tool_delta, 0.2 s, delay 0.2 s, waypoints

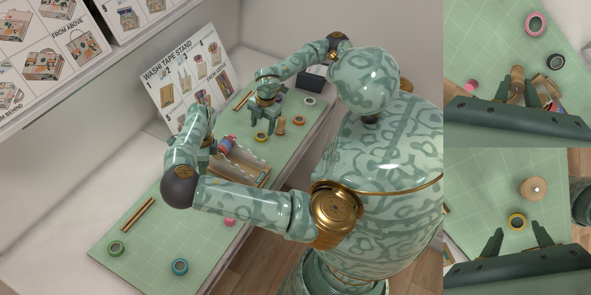R 149 980 1016, 0 100 0, 78 0 -63, 60. L -53 944 797, 0 100 0, 4 0 100, 28. Base. Camera 1048, 0 73 68, 100 0 0

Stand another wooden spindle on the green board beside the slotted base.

R499500538500500500500 L501502521500500500472 B500501500
